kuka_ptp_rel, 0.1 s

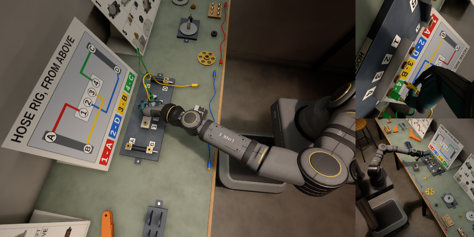R joints -56 83 -72 89 -12 -4 17, 670 -38 901, 38 -85 -38, 91 41 0, 2, tips 17 28 90, 15 47 91, 6 38 53. Torso joints 532. Base. Camera 538 267 1476, 2 -38 -92, -100 -9 1

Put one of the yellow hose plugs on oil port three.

PTP_REL {A1 0.48, A2 -0.44, A3 0.67, A4 -0.64, A5 -0.88, A6 0.74, A7 -0.75}
GRIP(0.0)
